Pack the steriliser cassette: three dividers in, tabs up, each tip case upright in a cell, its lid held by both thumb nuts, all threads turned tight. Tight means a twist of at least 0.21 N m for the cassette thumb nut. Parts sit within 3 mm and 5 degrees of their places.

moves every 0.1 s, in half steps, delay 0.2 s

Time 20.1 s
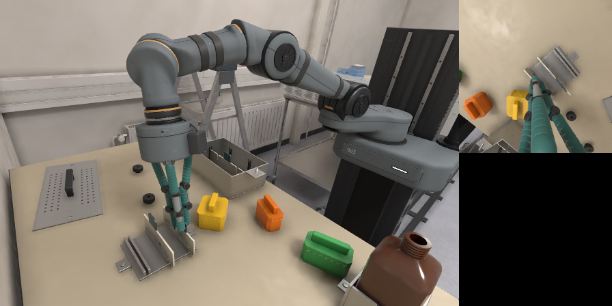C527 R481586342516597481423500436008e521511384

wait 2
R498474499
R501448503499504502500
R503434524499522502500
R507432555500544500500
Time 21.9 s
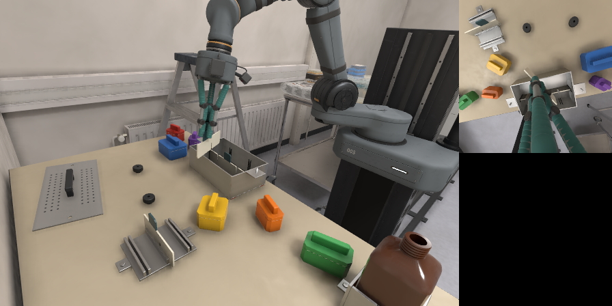C527 R489563408487597478415500553007e555472432

R504518544501534498500
R503514521501522498500
R502508508503510499500
R501504503503504499500
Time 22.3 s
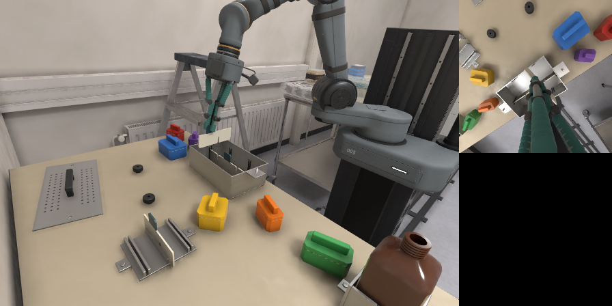C527 R490566421481597483436501576007e557471434

hold
hold
hold
R500502500
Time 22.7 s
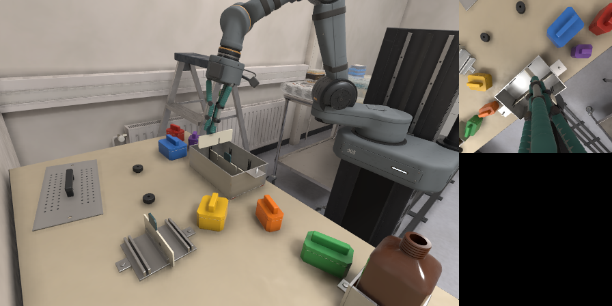C527 R490567422481597485438500579007e557471434

R499506502
R499508502
R499510502
R500510500500502500500
R500510500
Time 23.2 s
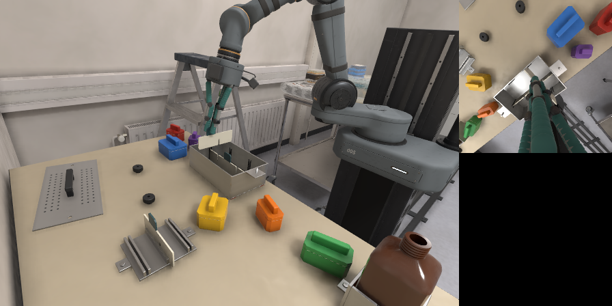C527 R490569422481597485438501579007e556471434

R500512500
R500512500
R500512500
R500510500
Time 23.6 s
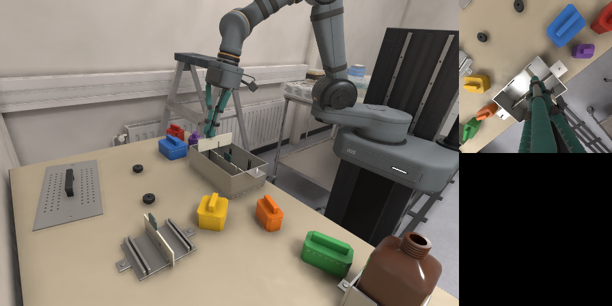C527 R490571422481597485439501579007e555471434

R500510500
R500512500
R500512500
R500510500
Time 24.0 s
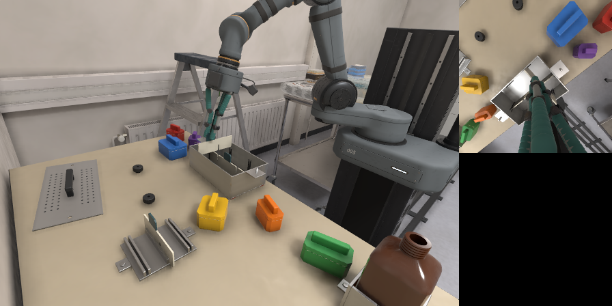C527 R490574422481597485439501579007e554472434

R500510500
R500512500
R500512500
R500512500
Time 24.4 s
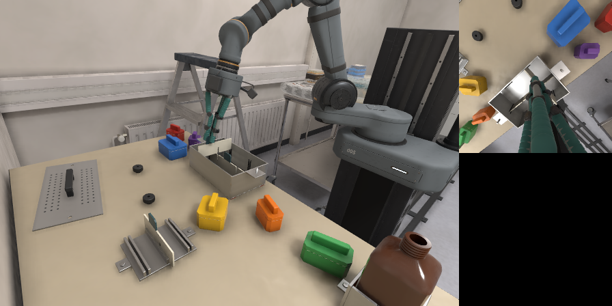C527 R490576422481597485439501579007e553472434

R499512502
R500510500
R500510500
R500512500
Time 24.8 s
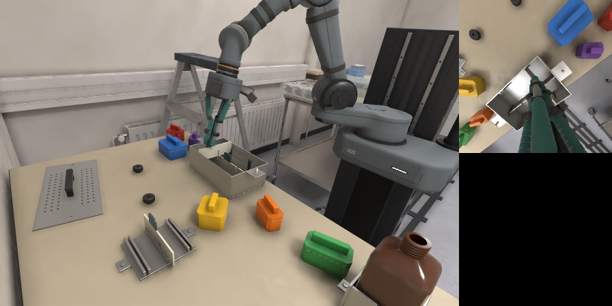C527 R490578422481597485439501579007e551473434

R499512502
R499512502
R499512502
R500510500
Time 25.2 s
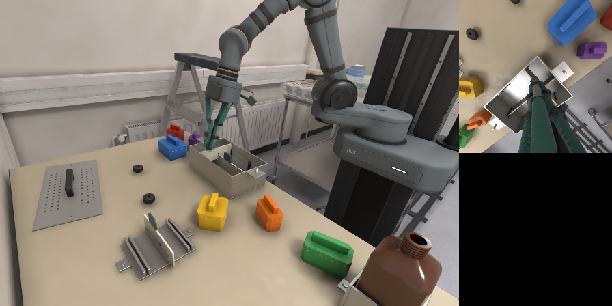C527 R490581422482597485439501579007e550473434

R500510500
R500512500
R499512502
R499512502
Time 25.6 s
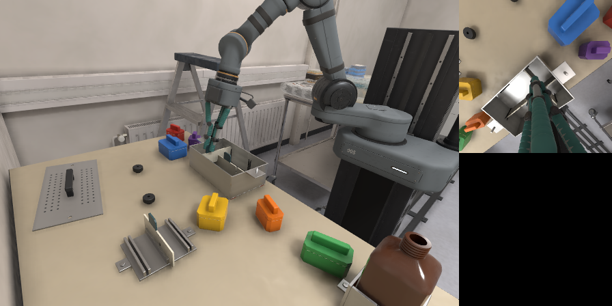C527 R490584422481597485439501579007e549474434

R500512500
R500512500
R500510500
R499510502
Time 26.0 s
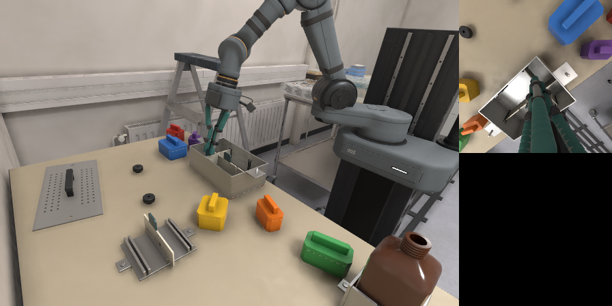C527 R490586422481597485439501579007e547475434

hold
R500500500
hold
hold
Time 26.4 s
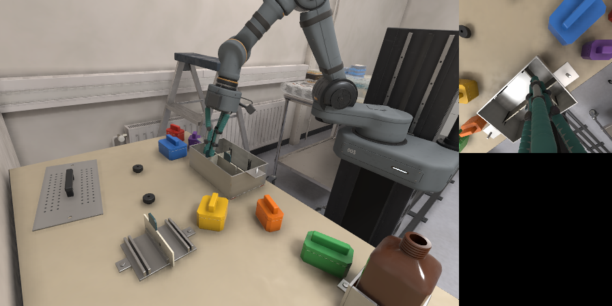C527 R490587422481597485439501579007e547475434

hold
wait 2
R499500502500500500512
hold
hold
